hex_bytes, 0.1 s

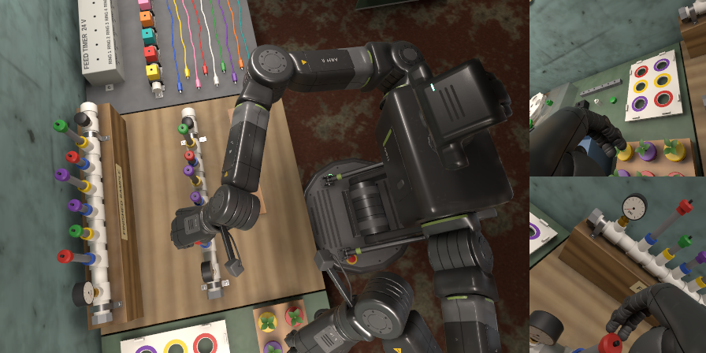R -149 812 86, 1 100 0, -98 1 -18, 24, tips 14 27 124, 24 65 126, 6 65 125, -10 43 56, -22 42 51. L 86 732 -93, 0 100 1, 75 0 66, 40, tips 15 -19 124, 24 -74 125, 6 -75 126, -10 -40 66, -21 -39 59. Base. Camera 991, 0 96 28, 100 0 0

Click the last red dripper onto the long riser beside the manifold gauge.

8008008008008008009FB80C7FB7FF80D81780080081480080080D81A8047E481D800800800800800800948800800800800800800800800800800800800800800800800800800
